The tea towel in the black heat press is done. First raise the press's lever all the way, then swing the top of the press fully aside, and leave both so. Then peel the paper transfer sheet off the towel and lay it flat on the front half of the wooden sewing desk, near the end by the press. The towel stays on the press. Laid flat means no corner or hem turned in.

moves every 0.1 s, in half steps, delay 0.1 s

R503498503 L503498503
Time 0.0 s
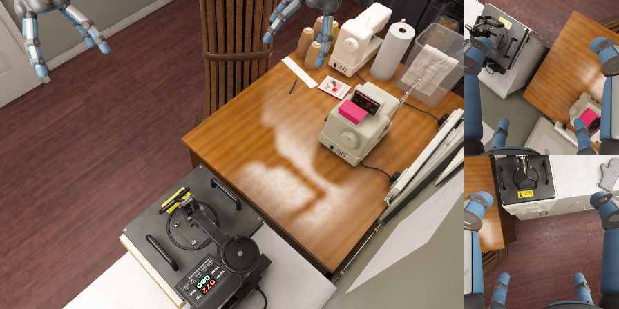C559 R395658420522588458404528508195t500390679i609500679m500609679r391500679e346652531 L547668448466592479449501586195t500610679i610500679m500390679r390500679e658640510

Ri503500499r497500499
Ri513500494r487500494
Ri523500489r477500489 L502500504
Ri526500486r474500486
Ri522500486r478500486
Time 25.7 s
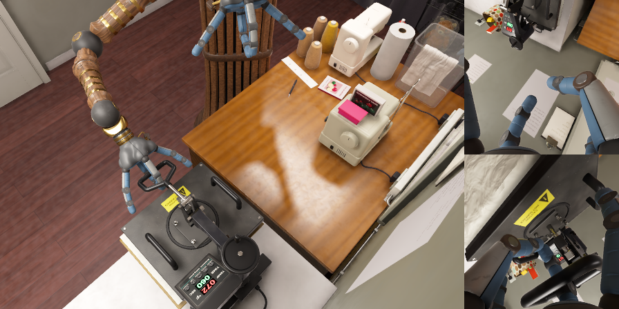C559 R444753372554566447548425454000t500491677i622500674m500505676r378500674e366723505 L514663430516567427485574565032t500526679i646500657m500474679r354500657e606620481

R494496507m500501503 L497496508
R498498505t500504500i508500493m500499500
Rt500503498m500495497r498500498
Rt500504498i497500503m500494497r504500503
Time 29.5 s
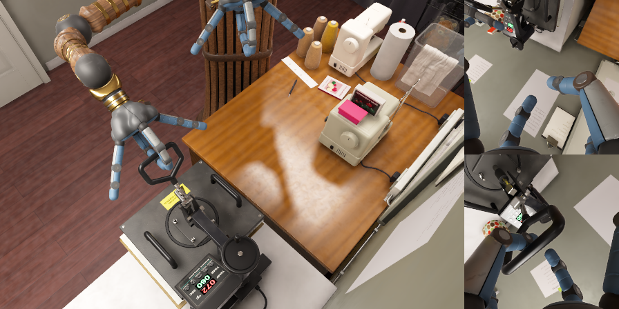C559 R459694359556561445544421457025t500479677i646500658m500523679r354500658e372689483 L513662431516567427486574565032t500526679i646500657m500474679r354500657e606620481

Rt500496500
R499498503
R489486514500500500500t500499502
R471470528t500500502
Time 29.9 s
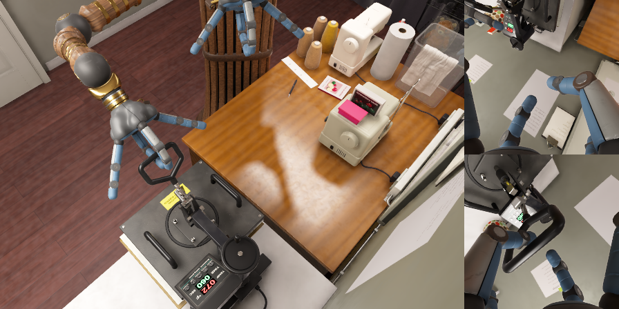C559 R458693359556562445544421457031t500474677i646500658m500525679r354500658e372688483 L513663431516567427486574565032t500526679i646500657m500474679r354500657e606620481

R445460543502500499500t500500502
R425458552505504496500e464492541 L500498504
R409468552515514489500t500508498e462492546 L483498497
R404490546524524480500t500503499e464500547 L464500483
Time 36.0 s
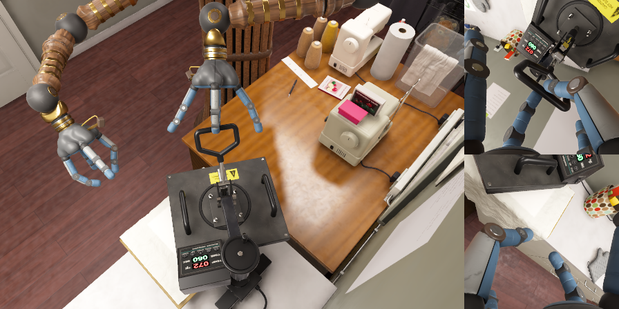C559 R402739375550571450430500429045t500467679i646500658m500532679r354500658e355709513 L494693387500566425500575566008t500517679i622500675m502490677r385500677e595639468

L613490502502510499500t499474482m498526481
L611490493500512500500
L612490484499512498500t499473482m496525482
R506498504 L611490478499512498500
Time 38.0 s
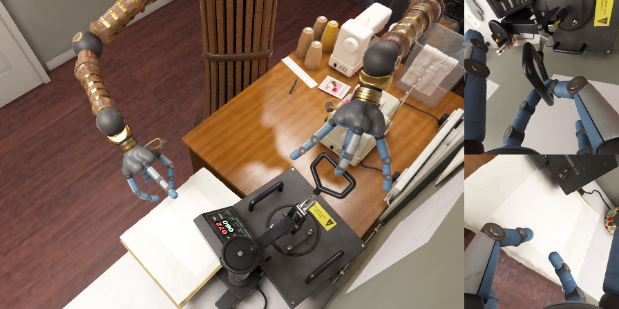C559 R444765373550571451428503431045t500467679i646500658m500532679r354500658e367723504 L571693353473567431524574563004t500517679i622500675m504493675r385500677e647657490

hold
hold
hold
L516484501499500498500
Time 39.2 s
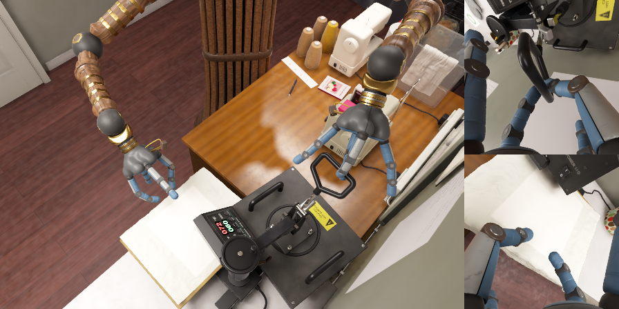C559 R444765373550571451428503431045t500467679i646500658m500532679r354500658e367723504 L573693350473567431524574563001t500520680i622500675m511498671r385500677e646657489

hold
hold
L509494505
R502498504 L502498504500500500500
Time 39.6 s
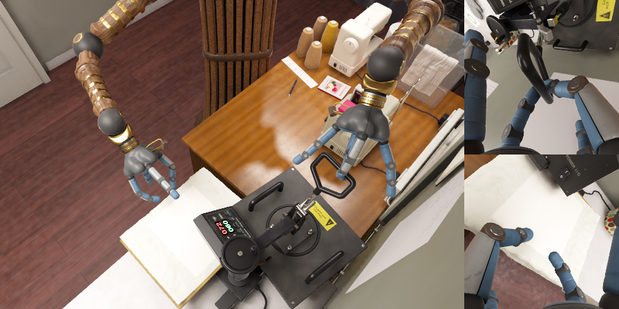C559 R444765373550571451428503431045t500467679i646500658m500532679r354500658e367723504 L572693350473567431524574563001t500518679i622500675m511498671r385500677e646657489

hold
Lt500476485m491521483
R502496504 Lt500480487
hold
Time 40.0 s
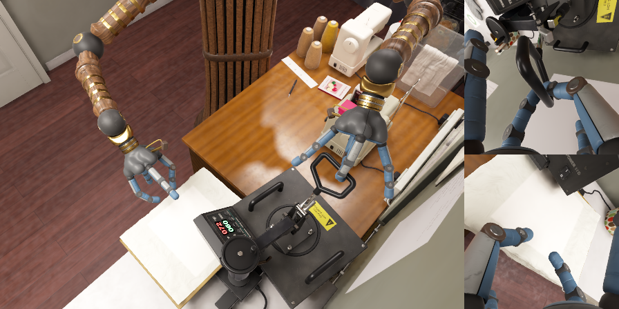C559 R444765372550571451428503431045t500467679i646500658m500532679r354500658e367723504 L572695349473567431524574563000t500513676i622500675m508500670r385500677e645658489

L507486510t500480487m492518486
Li506500497m493518486
R502496504 Lt500485490m493511490r494500497
L506486508t500499497i510500493m493494501r483500491
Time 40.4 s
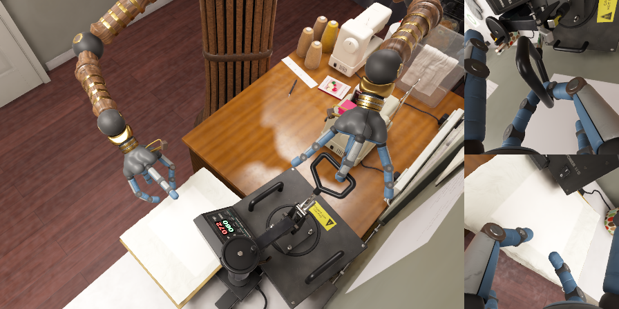C559 R444765373550571451428503431045t500467679i646500658m500532679r354500658e367723504 L572695349473567431524574562000t500513677i625500674m508500671r385500677e645658489

Lt500510502i514500490m493478507r477500486
R502496505 Lt500513502m493475508
Lt500510501i511500491m496478507r485500489
Lt500506500i508500493m498490503r489500491
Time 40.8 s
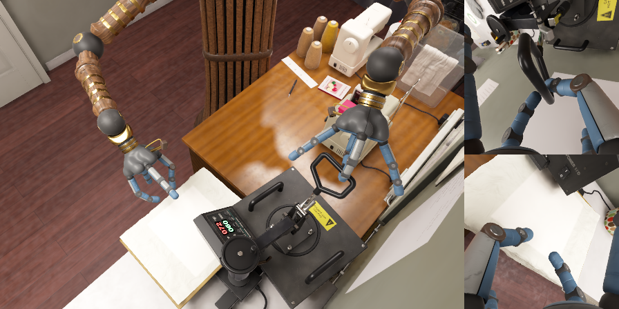C559 R444764373550571451428503431045t500467679i646500658m500532679r354500658e367723504 L572693350473567431524575562025t500524679i638500664m501479677r363500665e646657489

R502500499 L500504500t500501500i507500494m499497501r493500494
L501502502t500499500m500501500
L514484516499500498500t500498500r497500497
R500496504 L528460533
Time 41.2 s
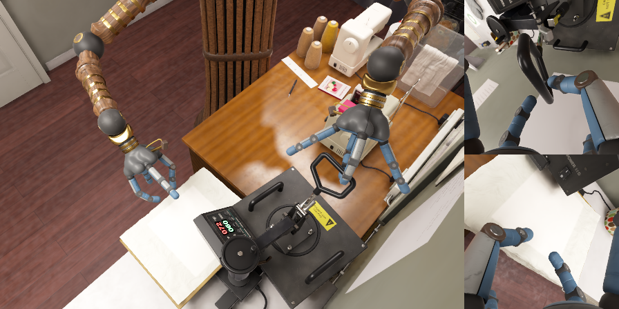C559 R444765373550571451428503431045t500467679i646500658m500532679r354500658e367723504 L572694350473567431524574563034t500527679i646500658m500473679r357500660e645658489

R501494506 L534446555
L529446573
L522450582
L519452586
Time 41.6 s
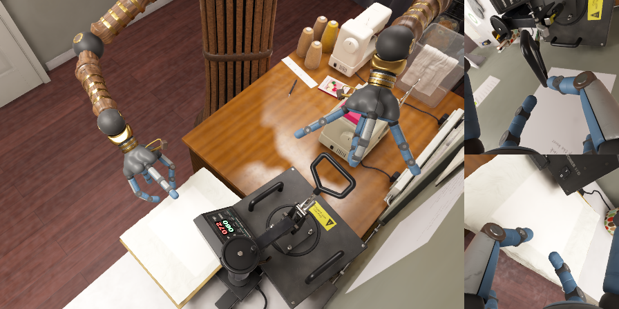C559 R444764373550571451428503431045t500467679i646500658m500532679r354500658e367723504 L578684360474567430524575562032t500526679i646500657m500474679r356500660e653652498

L516456589
L515460592
R504506498 L513464597
R509518496 L512466598
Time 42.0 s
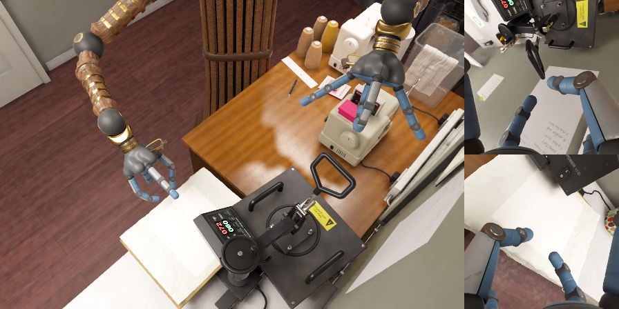C559 R444765373550571451428503431045t500467679i646500658m500532679r354500658e367724503 L582674382474566430524575562032t500526679i646500657m500474679r356500660e663644516

R516534491 L510472599
R517544488498500501500 L510474599
R515542489e520516486 L510476599
R512534492e517510488 L506478600
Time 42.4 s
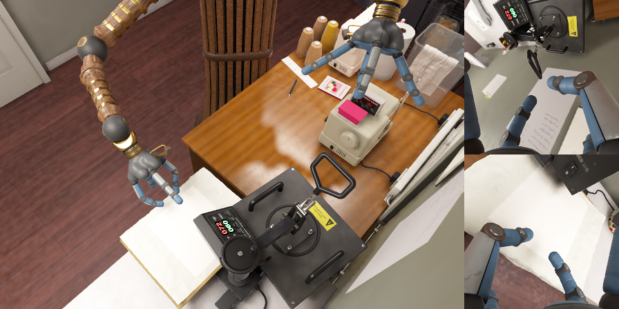C559 R447773370550571451428503431045t500467679i646500658m500532679r354500658e371728501 L584668403474566430524575562032t500526679i646500657m500474679r356500660e670640533

R505526496e514510492 L506480600
R502524499e511512495 L504482597
R501522502e510512498 L503486580
R501520502e510510498 L501490556
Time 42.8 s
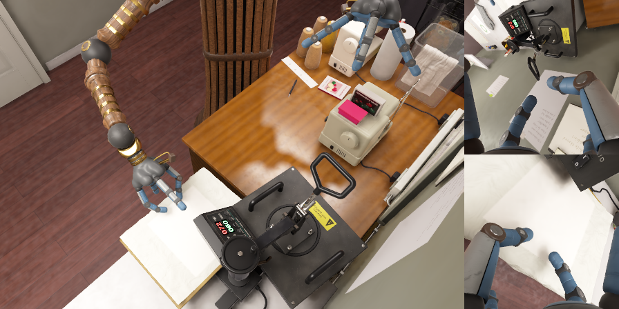C559 R449779369550571450428502431045t500467679i646500658m500532679r354500658e373730501 L585664424474566430524575562032t500526679i646500657m500474679r356500660e674639548

R500514500e507506497 L501494530
Re505502496
R501500502 L499498503
hold
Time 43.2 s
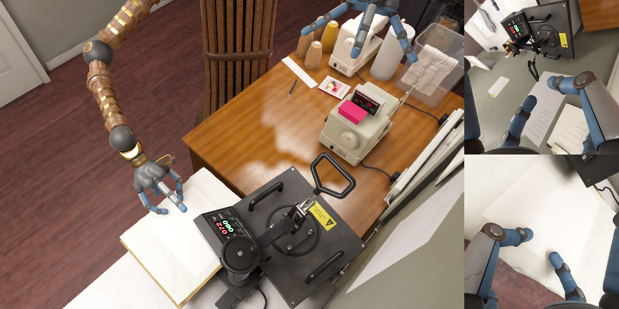C559 R449782369550571450428502431045t500467679i646500658m500532679r354500658e374731501 L585663429473567430524575562032t500526679i646500657m500474679r356500660e675639551

hold
Rm500501500
R499498503 L499500503
R496498502 L496500502
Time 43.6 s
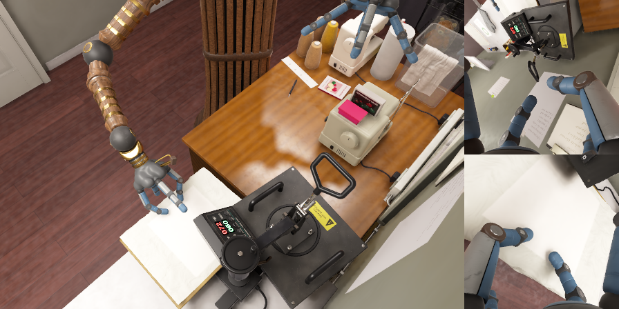C559 R449782369550571450428502431046t500467679i646500658m500532679r354500658e374731501 L585663429473567431524574562032t500526679i646500657m500474679r356500660e675639551

L496500502
hold
hold
hold
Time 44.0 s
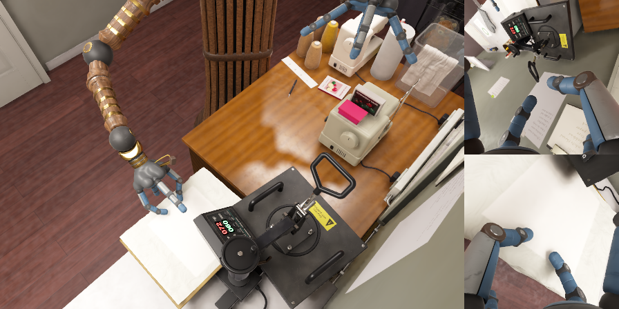C559 R448782369550571450428502431046t500467679i646500658m500533679r354500658e374731501 L585663429473567431524574562032t500526679i646500657m500474679r356500660e675639551

R499500503
R499502503
R501504502
R501504502
R501504502
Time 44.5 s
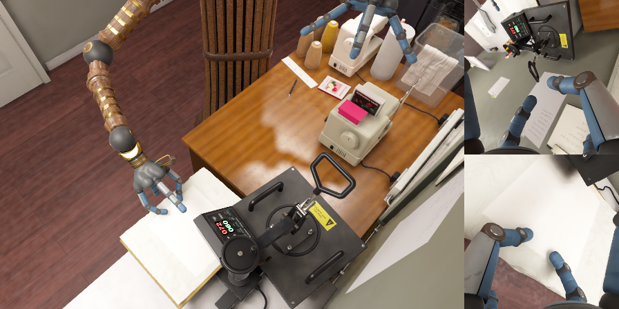C559 R448782369550571450428502431045t500467679i646500658m501532679r354500658e374731501 L585663429473567431524574562032t500526679i646500657m500474679r356500660e675639551

R501506502m498501500
hold
R501506502500500500500m497501500
R501508502
Rm497501501
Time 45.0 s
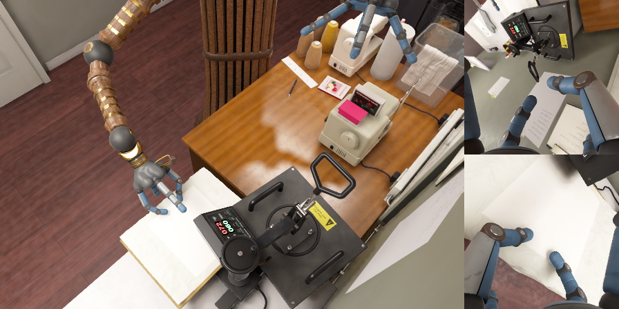C559 R448783369550570450428502431045t500468679i646500658m502533678r354500658e374732502 L585663429473567431524574562032t500526679i646500657m500474679r356500660e675639551

hold
Rm496501501
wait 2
Rt500504500m497497501
Rt500505500m498496500
hold
R501508502t500506500m498494500
Rt500506500
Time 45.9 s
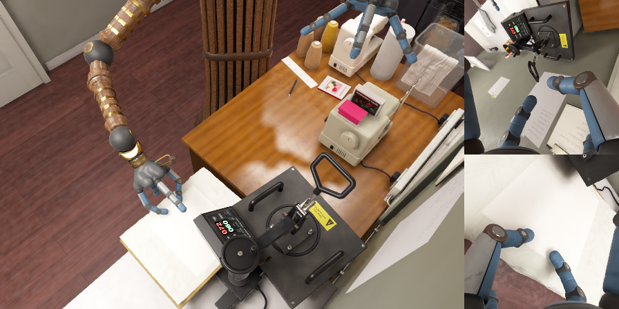C559 R448782369551570450428502431041t500470679i646500658m502531679r354500658e374732502 L585663429473567431524574562032t500526679i646500657m500474679r356500660e675639551

Rt500506500m498494500
Rt500507499m498493499
Rt500508498m498493499
R497508499t500508498m498493499
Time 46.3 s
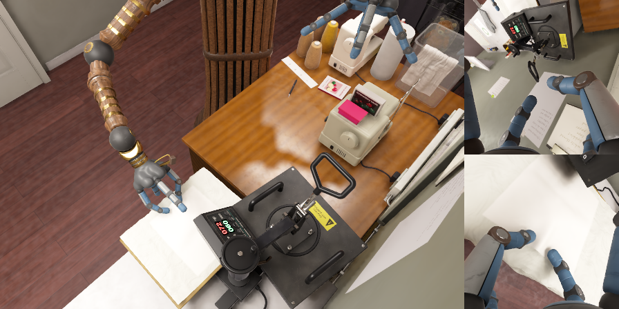C559 R449782369551570450428503431033t500473680i646500658m502526680r354500658e374732502 L585663429473567431524574562032t500526679i646500657m500474679r356500660e675639551

Rt500508499m498494500
R498506501m498494500
Rt500506499m498494499
Rt500507499m498493499
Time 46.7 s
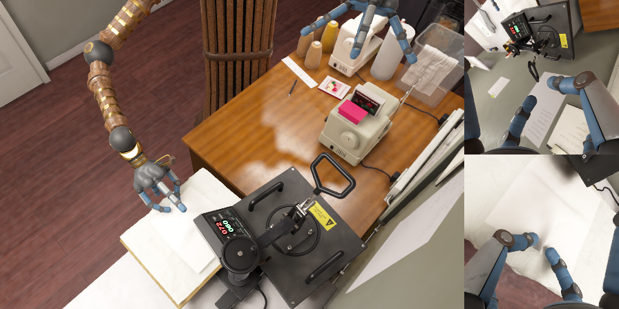C559 R448782369551570450428503431020t500480680i646500658m502520680r354500658e374732502 L585663429473567431524574562032t500526679i646500657m500474679r356500660e675639551

R498508501t500507499m498493499
Rt500502499
Rm499494500
Rm499494500
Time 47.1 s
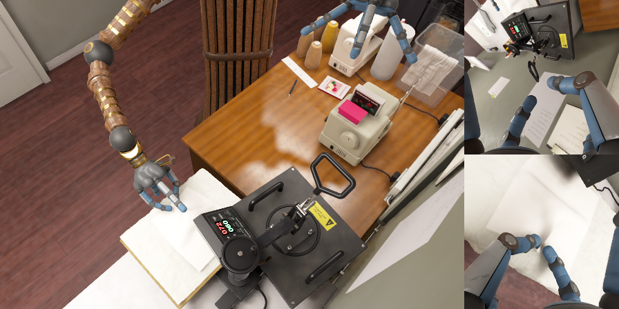C559 R449782369551570450428503431011t500484680i646500658m501514679r354500658e374732502 L585663429473567431524574562032t500526679i646500657m500474679r356500660e675639551

Rm499494499
R499510503m498492501
Rm498492500
R500508504t500504499m498493498
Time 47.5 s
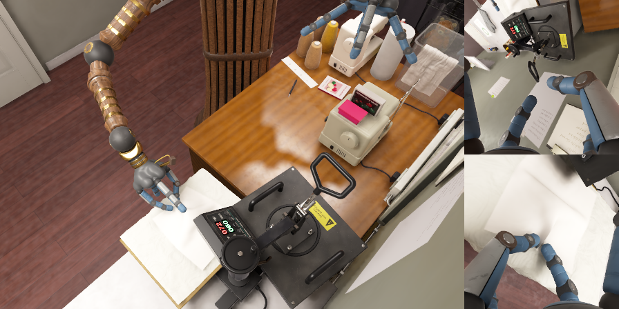C559 R448782369550570449428502431006t500482680i646500658m503508682r354500658e374732502 L585663429473567431524574562032t500526679i646500657m500474679r356500660e675639551

Rt500508497i498500502m497492493r504500503
Rt500510495i493500506m497488490r507500506
R498510501i491500508r508500506
Rt500508496i491500507r508500506
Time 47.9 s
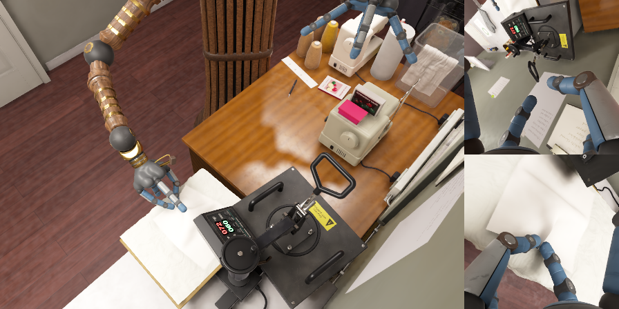C559 R449782369551570450428502431000t500485679i642500661m503504678r359500661e374732502 L585663429473567431524574562032t500526679i646500657m500474679r356500660e675639551

Ri492500506r508500506
Ri493500505r508500505
R496508502i497500502r508500505
Rr508500505
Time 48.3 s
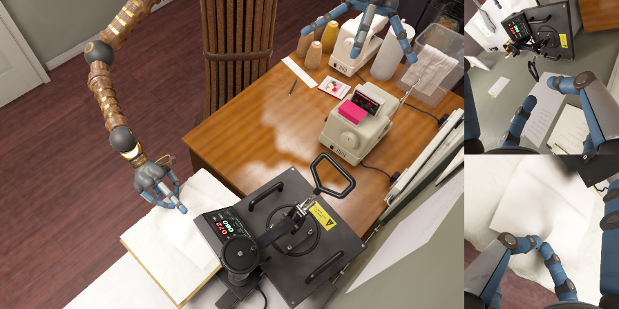C559 R449783369551570450428503431000t500486679i630500670m503504678r367500667e374732502 L585663429473567431524574562032t500526679i646500657m500474679r356500660e675639551

Ri501500499r508500505
Rr508500505
R498498501500500500500r509500504
R496494502r507500503
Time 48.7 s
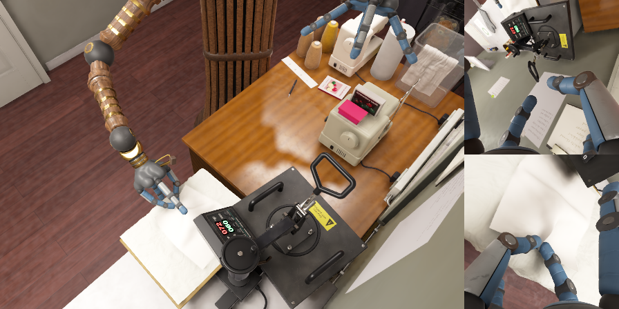C559 R449782369551570450428503431000t500486679i625500674m503504678r378500674e374732502 L585663429473567431524574562032t500526679i646500657m500474679r356500660e675639551

R495488502501500502500r505500502
R495476504t500504498m497494497
R498466505t500503499i508500495m498497499r497500499
R498466505i510500493r492500496
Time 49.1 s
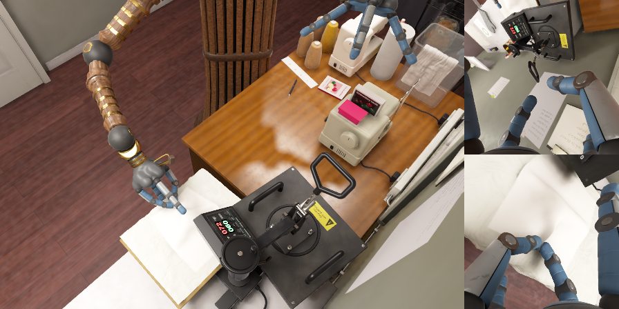C559 R448779369550571450428503431000t500486679i624500674m502504678r384500676e373730502 L584663429473567431524574562032t500526679i646500657m500474679r356500660e675639551

R498472505i510500493m498496498r490500495
R499484503i508500494m498495499r491500495
Rr494500496
Rr496500498
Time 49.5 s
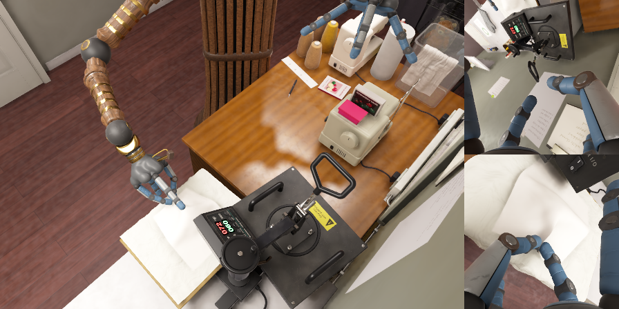C559 R448775370550571450428503431000t500486679i630500670m502504679r374500672e372729502 L585663429473567431524574562032t500526679i646500657m500474679r356500660e675639551

Ri506500496
Rm498495498r498500499
hold
hold
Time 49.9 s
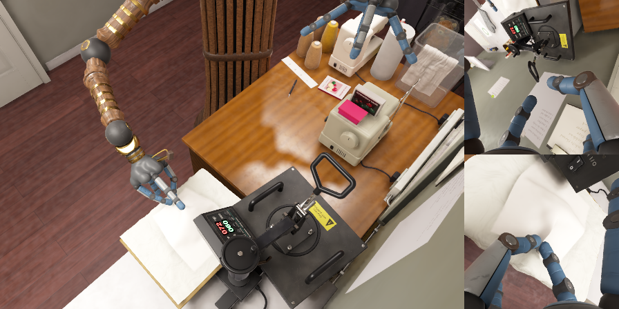C559 R448775370550571450428503431000t500485680i636500666m502503680r370500670e372729501 L585663429473567431524574562032t500526679i646500657m500474679r356500660e675639551

R491490513t500505497e492492506
R478480523e481490517
R466468535e473490528
R463460543e470490536
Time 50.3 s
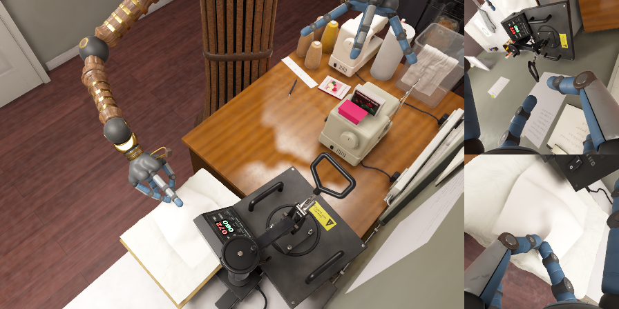C559 R445773372550571450428503431000t500485680i637500665m502503680r370500669e370728504 L585663429473567431524574562032t500526679i646500657m500474679r356500660e675639551

R460452547t500506497m498495498e469486538
R460448547i499500501m498494497r502500501e471484537
R464444547t500507496i498500502m498493496r504500502e472482535
R472440544t500508496i496500503m498492495r507500504e472476530
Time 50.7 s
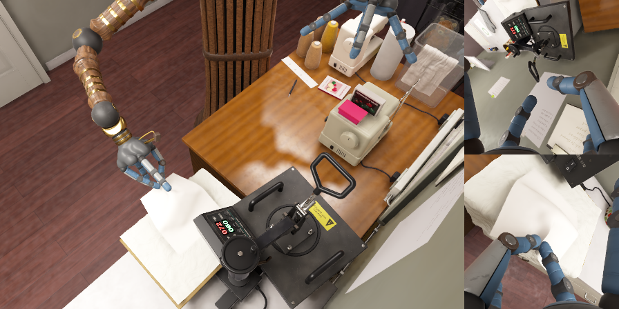C559 R435762382550570450428502431000t500485680i637500666m502503680r371500670e361724515 L585663429473567431524574562032t500526679i646500657m500474679r356500660e675639551

R479436540t500509496i495500503m498491495r507500504e474472525
R487430539t500509495i495500503m498489494r507500504e478470519
R496428535i495500503r507500504e481466511
R508428532i493500504r506500503e483466506
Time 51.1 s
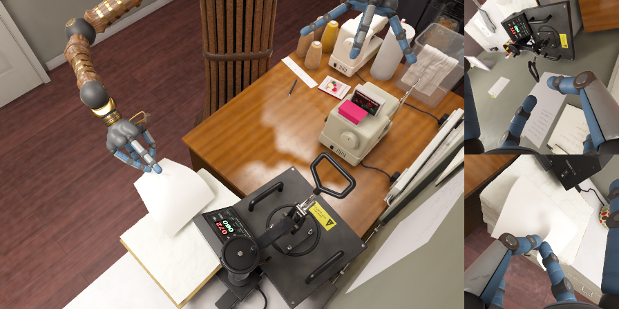C559 R431748391550570450428502431000t500485680i631500670m502503680r378500674e355718521 L584663429473567431524574562032t500526679i646500657m500474679r356500660e675639551

R529436540i492500505e486472504
R548448553500498500500t500508496i493500504m498491495r503500501e491480504
R564462563501494502500t500509496i494500503m498490495e493486503
R574474572502488504500t500509495i497500501m498489494e497488497
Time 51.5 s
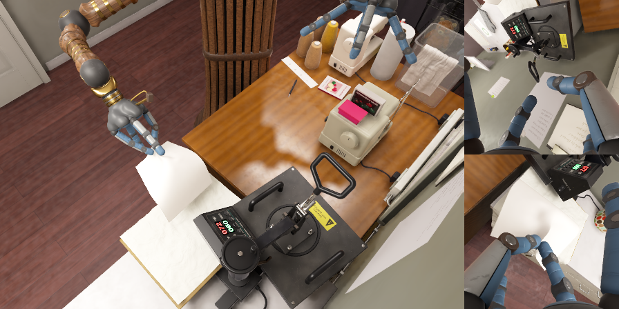C559 R438735400550571450428502431000t500485680i623500674m502503680r384500677e352713523 L584663429473567431524574562032t500526679i646500657m500474679r356500660e675639551

R580486575502482504500i497500501e499490494
R582498575502478505500i497500501e504492485
R581508573502474505500i496500502e505496482
R580514574502474505500
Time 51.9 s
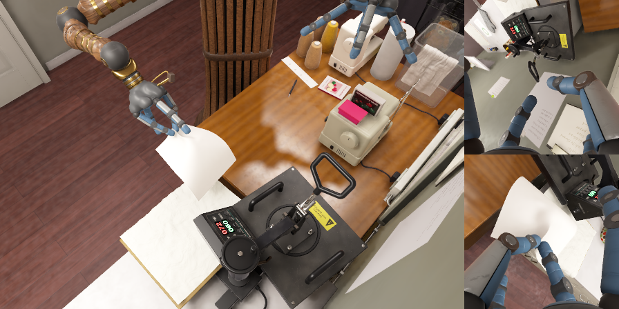C559 R456733417553574458438500422000t500485680i618500676m502502680r384500677e352711521 L585663429473567431524574562032t500526679i646500657m500474679r356500660e675639551

R578522575502474505500
R580528574502474505500m498490495
R578532570502474504500i499500500m498489494e516510473
R575536569503474503500t500507496i500500499m498493496r499500500
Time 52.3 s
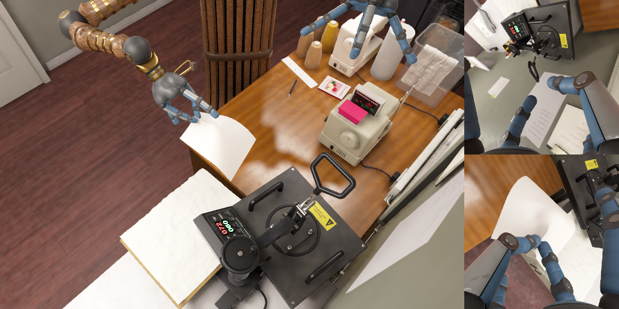C559 R473739433557576469454498411000t500485680i616500677m502502680r384500677e355713517 L585663429473567431524574562032t500526679i646500657m500474679r356500660e675639551

R573540568503474503500t500507497i504500498m498494497r496500498
R573544568502474504500t500506497i507500497m498495497r494500497
R571548569501474502500i509500496m498495498r492500496e524524471
R567552566501474502500i508500496r492500496e525528473
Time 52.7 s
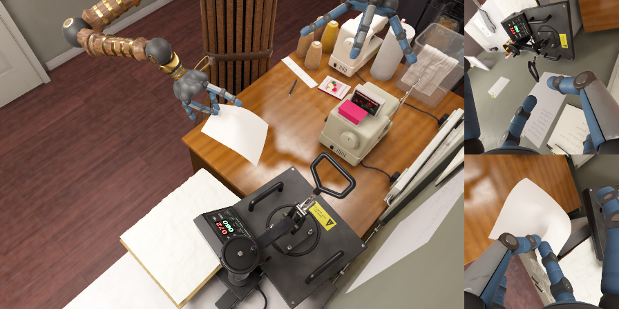C559 R489748448559578481472499404000t500485680i620500675m502503680r380500675e360717511 L585663429473567431524574562032t500526679i646500657m500474679r356500660e675639551

R567556564503474501500t500506497m498493497e531532471
R565562561502476499500i504500498m498494496r496500498e534534474
R562566560502474499500i502500499m498493496r498500499
R560568559500474500500t500507496i499500500m498491495r501500501
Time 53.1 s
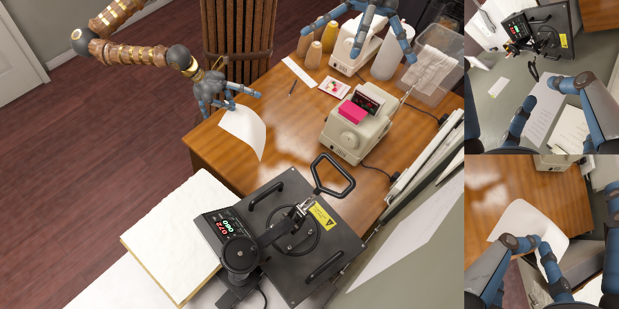C559 R504762462562579494491499400000t500486679i627500671m502504681r373500671e367725506 L585663429473567431524574562032t500526679i646500657m500474679r356500660e675639551

R557570558500476500500t500507496i497500502m498489494r504500502
R556574556501476497500i495500503m498488494r506500503
R552578551501474497500t500508496i493500503m498487493r506500503e536536483
R548582548501476497500i495500502r507500503e536532483
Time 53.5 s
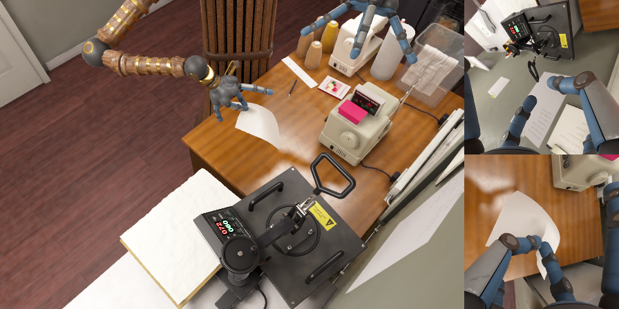C559 R517778474562578506510500401000t500486679i624500673m502504681r377500674e375734502 L585663429473567431524574562032t500526679i646500657m500474679r356500660e675639551

R538584540501478497500i496500502
R523584531500480500500i496500502r504500502
R508580518498488510500r502500501
R495576509495496518500
